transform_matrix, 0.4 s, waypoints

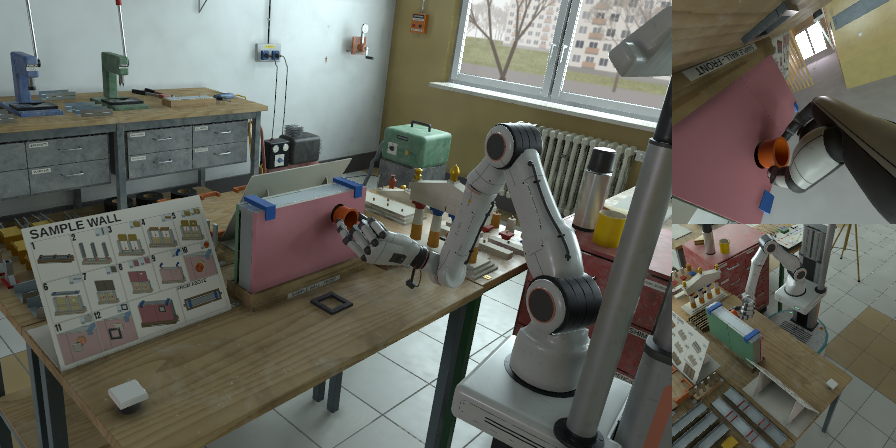R 654 -61 196, 90 -7 44, 8 100 0, 36, tips 22 28 176, 22 106 178, 9 63 91, -15 60 81, -31 59 74. Base. Camera -182 1142 759, 55 -75 -36, -78 -62 9
matrix: 0.436 0.078 0.897 0.654 -0.036 0.997 -0.070 -0.061 -0.899 -0.002 0.437 0.196; gripper: 0.036; thumb: 0.022 0.028 0.176; index: 0.022 0.106 0.178; middle: 0.009 0.063 0.091; ring: -0.015 0.060 0.081; little: -0.031 0.059 0.074
base: 0.000 0.000 0.000

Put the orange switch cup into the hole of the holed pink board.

matrix: 0.436 0.078 0.897 0.657 -0.036 0.997 -0.069 -0.063 -0.899 -0.002 0.437 0.198; gripper: 0.021; thumb: 0.022 0.033 0.176; index: 0.021 0.100 0.177
